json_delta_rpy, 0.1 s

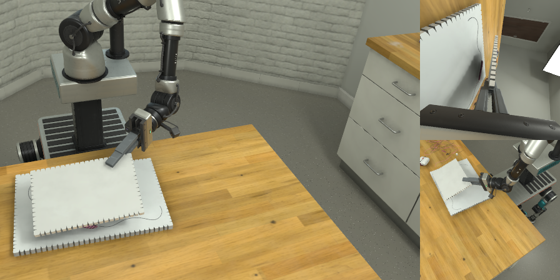R 518 -22 109, 61 -75 -25, 25 -11 96, 10. Camera 1474 -208 904, -73 36 -59, 39 92 9

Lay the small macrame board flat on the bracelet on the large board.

{"arm": {"position": {"x": 3.0, "y": -4.6, "z": -6.2}, "grip": 0.00}}
